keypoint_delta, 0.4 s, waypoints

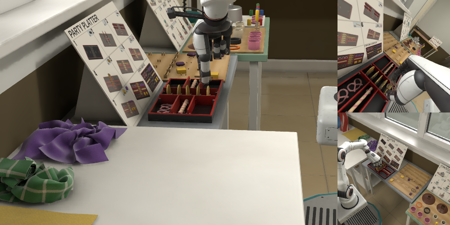R 83 450 1478, 0 100 2, -4 -2 100, 24, tips 21 35 177, 21 97 178, 9 63 94, -14 59 84, -31 58 76. Base. Camera 1266, -1 35 94, 100 4 0

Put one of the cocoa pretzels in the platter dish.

R486528424501499511503500481t500506499i501494499m500500500r500500500l501499501 B500500500
